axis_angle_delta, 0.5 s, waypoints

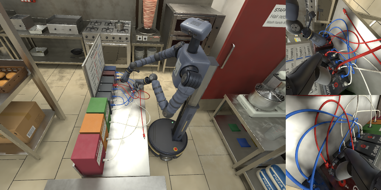R 618 -209 94, 70 -33 -64, -4 87 -50, 2, tips 16 35 124, 16 59 126, 6 45 63, -10 42 56, -22 42 51. L 449 23 172, 55 48 -68, -51 84 18, 2, tips 15 -36 124, 17 -60 125, 7 -45 62, -10 -43 56, -22 -42 51. Base. Camera 366 924 1002, 1 -72 -70, -100 -7 6

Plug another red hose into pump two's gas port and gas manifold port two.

right position: 1.3 0.1 -0.5; rotation: -0.14 -0.17 0.98 2.1; gripper: 0.0; thumb: 0.3 2.9 -1.3; index: 0.7 -3.1 -1.6; middle: 0.0 0.0 0.0; ring: 0.0 0.0 0.0; little: 0.0 0.0 0.0
left position: 10.4 -0.9 -2.6; rotation: -0.35 -0.03 -0.94 19.4; gripper: 0.0; thumb: 0.5 -2.8 -1.3; index: 0.5 2.8 -1.4; middle: 0.0 0.1 0.2; ring: 0.0 0.0 0.0; little: 0.1 0.1 0.1
base: 0.0 0.0 0.0
